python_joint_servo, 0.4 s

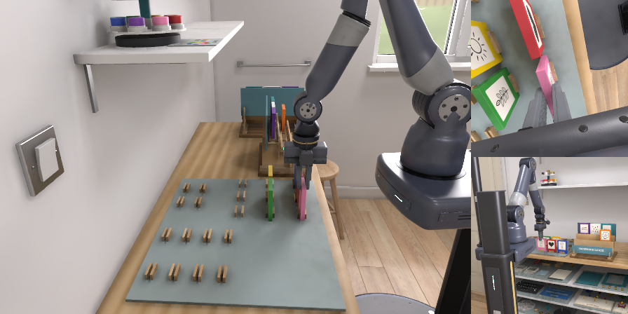R joints 9 39 116 1 26 -93, 379 -50 109, 0 1 -100, -99 13 0, 11. Torso joints 591. Base. Camera 595 812 581, -3 -91 -40, -100 5 -2
arm.servo_j([0.163, 0.675, 2.020, 0.020, 0.448, -1.617])
arm.gripper.move(0.011)
torso.move(0.591)
base.move(0.000, 0.000, 0.000)

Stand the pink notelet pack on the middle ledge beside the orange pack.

arm.servo_j([0.163, 0.513, 2.014, 0.015, 0.616, -1.611])
arm.gripper.move(0.009)
